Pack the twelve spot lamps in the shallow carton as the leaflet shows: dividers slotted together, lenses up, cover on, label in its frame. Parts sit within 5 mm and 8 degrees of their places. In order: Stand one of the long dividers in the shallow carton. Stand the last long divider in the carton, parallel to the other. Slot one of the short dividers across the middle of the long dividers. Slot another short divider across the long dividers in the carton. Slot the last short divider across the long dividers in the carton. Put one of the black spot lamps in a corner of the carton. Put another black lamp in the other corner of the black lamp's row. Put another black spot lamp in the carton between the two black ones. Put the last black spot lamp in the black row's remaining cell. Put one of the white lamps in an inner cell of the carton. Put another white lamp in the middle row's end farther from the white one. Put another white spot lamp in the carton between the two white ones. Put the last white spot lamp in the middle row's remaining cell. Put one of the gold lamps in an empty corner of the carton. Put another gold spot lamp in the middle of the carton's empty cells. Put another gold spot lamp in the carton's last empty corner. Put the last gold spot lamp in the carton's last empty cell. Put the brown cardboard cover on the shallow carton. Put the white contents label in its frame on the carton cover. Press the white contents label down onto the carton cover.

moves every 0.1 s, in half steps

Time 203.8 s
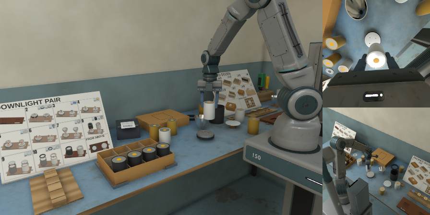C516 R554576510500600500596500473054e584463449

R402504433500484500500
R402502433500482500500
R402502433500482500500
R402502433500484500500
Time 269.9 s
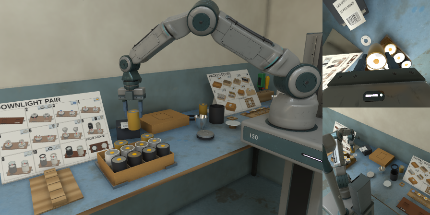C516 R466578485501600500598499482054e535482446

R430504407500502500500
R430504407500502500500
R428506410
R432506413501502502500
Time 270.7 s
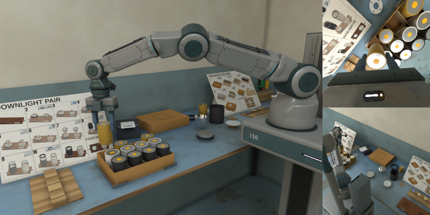C516 R442580455501600500598499480054e526501436

hold
hold
hold
R501526502
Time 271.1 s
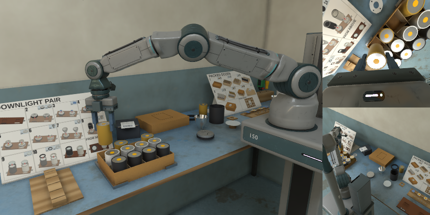C516 R442580455500600500598500479054e526501436

R501554502
R503566501
R501554502
R503542501
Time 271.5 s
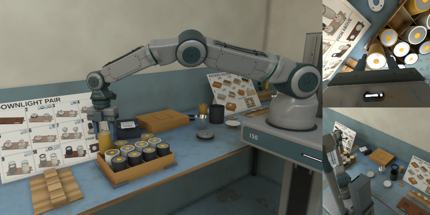C516 R442590455501600500598499479054e524506436

R501542502
R500548500
R500552500
R502544499
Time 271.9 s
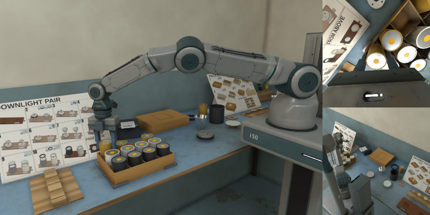C516 R443600455501600500598499480054e523511436

R500528500
R500512500
hold
hold
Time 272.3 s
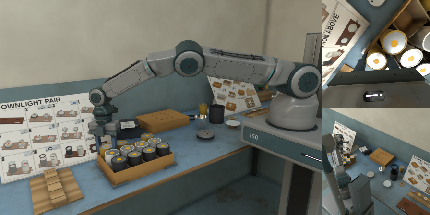C516 R443604455500600500598500480054e522514437

R500502500500500500524
hold
hold
hold
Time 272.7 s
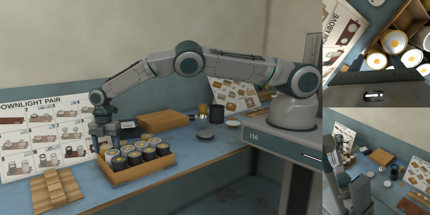C516 R442604455500600500598500480078e522514437

R502482499
R501450497
R506424506
R518422522
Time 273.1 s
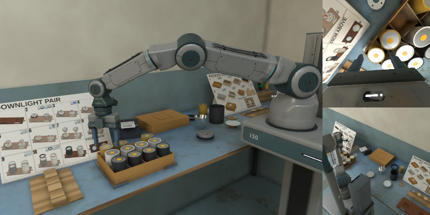C516 R443594456500600500598500480078e523508436

R536442547
R555470570500502500500
R570490586
R577498593500502500500
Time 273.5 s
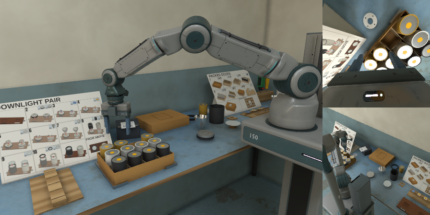C516 R455589470500600500598500479078e528495440

R575498593
R575498593500502500500
R574498591
R576498591502502499500
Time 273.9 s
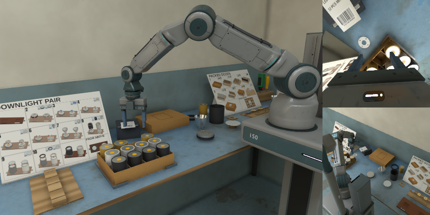C516 R470588488500600500597500478078e533485448

R574500591
R575500593500502500500
R575498593499504498500
R575498593
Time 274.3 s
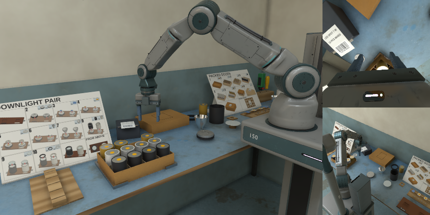C516 R485588507500600500597500476078e538480457

R574498590
R574500591500502500500
R575498593
R575498593500502500500
